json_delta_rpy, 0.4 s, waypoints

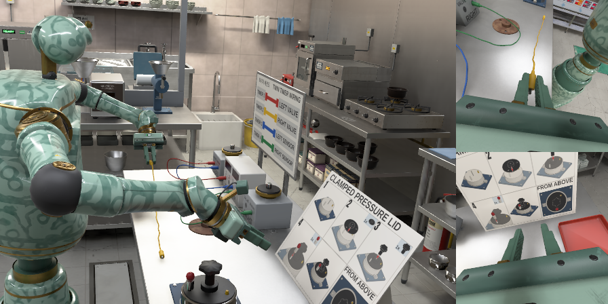R 536 -441 192, 83 1 -56, 1 -100 -1, 34. L 383 353 123, 1 -85 -53, -100 -1 0, 13. Base. Camera 154 -1380 708, 28 91 -29, 96 -27 7

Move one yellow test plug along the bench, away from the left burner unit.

{"right": {"position": {"x": 0.4, "y": 0.0, "z": -0.2}}, "left": {"position": {"x": -11.1, "y": 67.3, "z": -63.2}, "rotation": {"roll": 1.9, "pitch": -0.3, "yaw": -1.0}, "grip": 0.00}}
